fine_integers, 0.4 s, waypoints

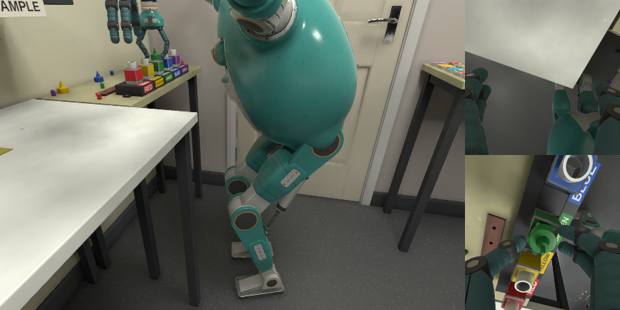R 395 -268 905, 0 -1 -100, -99 -11 0, 39, tips 0 -29 146, 12 27 147, -12 27 147. L 357 240 1015, 0 0 -100, 0 -100 0, 126, tips 0 75 145, 12 -74 147, -12 -74 147. Base. Camera 210 879 1056, -9 -88 -46, -100 10 1
39459,-26814,90513,23336,-20942,42,3895,0,-2877,14570,1152,2713,14697,-1151,2745,14655,35740,24015,101526,31414,26,-5,12610,0,7515,14544,1152,-7405,14655,-1152,-7405,14655,0,0,0

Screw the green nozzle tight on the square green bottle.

39416,-26816,90498,25841,-17772,58,3875,0,-2871,14576,1151,2698,14703,-1152,2796,14648,35750,23997,101532,31414,26,-4,12610,0,7515,14544,1151,-7405,14655,-1152,-7405,14655,0,-8,0
